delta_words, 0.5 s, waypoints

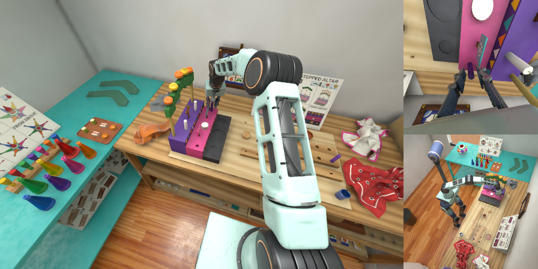R 60 610 694, -3 96 27, -99 0 -11, 31. Base. Camera 751, 0 79 62, 100 0 0

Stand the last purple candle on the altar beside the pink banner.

R right 4 up 27 near 8 open 1 B500500500
